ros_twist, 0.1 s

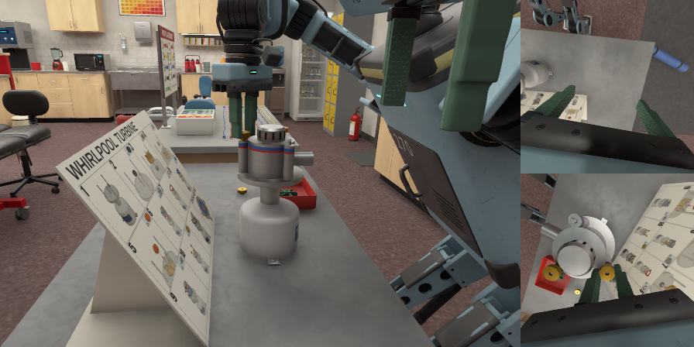R 462 60 248, 0 1 -100, 63 77 1, 25. L 295 418 348, 0 0 -100, 0 100 0, 110. Base. Camera 408 682 375, 3 -95 -32, -100 -4 1

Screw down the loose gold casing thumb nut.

right_twist: {linear: {x: 0.000, y: 0.000, z: 0.024}, angular: {x: 0.00, y: 0.00, z: 0.94}}
right_gripper: {position: 0.016}
left_twist: {linear: {x: 0.000, y: 0.000, z: 0.000}, angular: {x: 0.00, y: 0.00, z: 0.00}}
left_gripper: {position: 0.110}
cmd_vel: {linear: {x: 0.000, y: 0.000}, angular: {z: 0.00}}
